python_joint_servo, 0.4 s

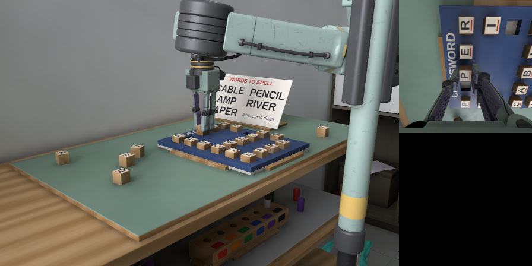R joints -88 99 89 116 -99 -87 -141, 608 219 65, 0 0 -100, -91 -40 0, 25. Torso joints 608. Base. Camera -401 637 335, 89 -36 -27, -38 -93 -1
arm.servo_j([-1.534, 1.731, 1.553, 2.017, -1.725, -1.522, -2.467])
arm.gripper.move(0.025)
torso.move(0.608)
base.move(0.000, 0.000, 0.000)

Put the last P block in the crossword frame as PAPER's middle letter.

arm.servo_j([-1.533, 1.726, 1.579, 2.022, -1.709, -1.500, -2.469])
arm.gripper.move(0.016)
